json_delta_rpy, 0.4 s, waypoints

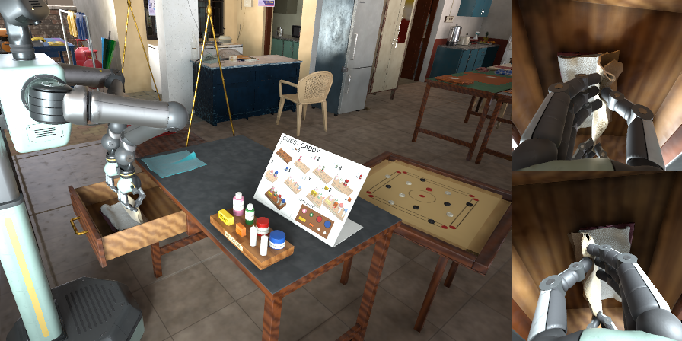R 299 -83 764, 0 -1 -100, -100 -1 0, 2, tips 0 -16 143, 23 -5 145, 0 4 148, -23 4 145. L 298 87 766, 1 -1 -100, 100 0 1, 2, tips 0 16 144, 23 -3 145, 0 -4 148, -23 4 145. Base. Camera -61 -1347 1565, 56 70 -45, 79 -61 4

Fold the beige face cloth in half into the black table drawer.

{"right": {"position": {"x": -29.0, "y": -0.7, "z": -26.9}, "grip": 0.00, "thumb": {"thumb_x": 0.0, "thumb_y": 4.8, "thumb_z": -1.8}, "middle": {"middle_x": 0.0, "middle_y": -9.2, "middle_z": -4.1}, "ring": {"ring_x": 0.0, "ring_y": -0.5, "ring_z": 0.1}}, "left": {"position": {"x": -29.3, "y": 0.0, "z": -26.2}, "grip": 0.00, "thumb": {"thumb_x": 0.0, "thumb_y": -5.0, "thumb_z": -1.9}, "index": {"index_x": 0.0, "index_y": 0.1, "index_z": 0.0}, "middle": {"middle_x": 0.0, "middle_y": 8.3, "middle_z": -3.9}, "ring": {"ring_x": 0.0, "ring_y": -0.2, "ring_z": 0.0}}, "base": {"forward": 0.0, "left": -0.2, "turn_left": 0.0}}
